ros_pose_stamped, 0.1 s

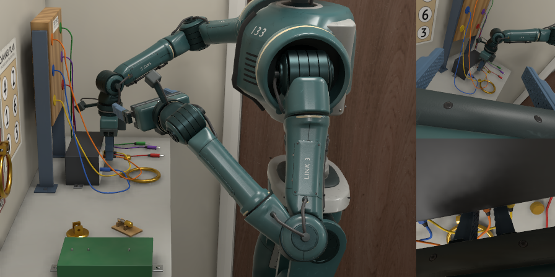R 473 -325 47, 2 0 -100, 2 -100 0, 21. L 364 84 329, 42 -90 -7, -89 -43 17, 110. Base. Camera 307 1507 763, -6 -94 -34, -100 5 4
right_pose: {position: {x: 0.4730, y: -0.3246, z: 0.0466}, orientation: {x: -1.000, y: -0.011, z: -0.009, w: 0.001}}
right_gripper: {position: 0.0207}
left_pose: {position: {x: 0.3638, y: 0.0840, z: 0.3289}, orientation: {x: 0.649, y: -0.337, z: 0.542, w: 0.415}}
left_gripper: {position: 0.1100}
base: {forward: 0.0000, left: 0.0000, turn_left: 0.000}

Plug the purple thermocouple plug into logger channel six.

right_pose: {position: {x: 0.4719, y: -0.3264, z: 0.0626}, orientation: {x: -1.000, y: -0.007, z: -0.022, w: 0.000}}
left_pose: {position: {x: 0.3639, y: 0.0840, z: 0.3288}, orientation: {x: 0.649, y: -0.337, z: 0.542, w: 0.415}}
base: {forward: 0.0002, left: 0.0000, turn_left: 0.000}
